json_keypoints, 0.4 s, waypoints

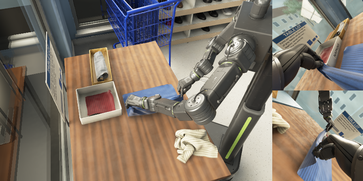R 286 186 923, 13 17 -98, 66 72 21, 0, tips 14 39 103, 19 43 106, 3 36 104, -10 38 103, -23 40 92. L 526 382 929, 42 -3 -91, -90 7 -42, 0, tips 16 -33 106, 19 -44 106, 4 -37 104, -11 -38 102, -24 -40 92. Base. Camera 124 1065 1906, 31 -60 -74, -90 -43 -3
{"right": {"points": [270.5, 165.8, 1040.2, 279.2, 179.0, 920.8, 292.4, 193.5, 925.1], "thumb": [14.0, 39.2, 103.2], "index": [19.3, 43.4, 105.9], "middle": [2.9, 35.7, 104.2], "ring": [-10.2, 38.5, 102.5], "little": [-22.8, 40.0, 91.8]}, "left": {"points": [475.1, 386.2, 1037.5, 516.5, 383.1, 924.5, 534.6, 381.7, 932.9], "thumb": [16.5, -32.7, 105.6], "index": [18.8, -43.8, 106.0], "middle": [4.3, -37.5, 104.3], "ring": [-10.7, -38.2, 102.0], "little": [-23.5, -39.9, 92.2]}, "base": [0.0, 0.0, 0.000]}

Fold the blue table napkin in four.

{"right": {"points": [283.5, 150.5, 1054.4, 294.4, 160.7, 934.9, 308.9, 173.8, 939.0], "thumb": [15.1, 56.3, 94.8], "index": [15.8, 26.5, 98.6], "middle": [3.9, 31.8, 101.4], "ring": [-10.2, 39.2, 102.5], "little": [-22.7, 40.0, 91.8]}, "left": {"points": [488.0, 366.7, 1050.6, 531.6, 365.5, 938.3, 549.5, 364.8, 947.1], "thumb": [15.4, -57.8, 94.2], "index": [16.0, -27.9, 98.8], "middle": [4.1, -33.7, 102.1], "ring": [-10.6, -38.1, 102.0]}, "base": [-0.1, -0.1, -0.001]}
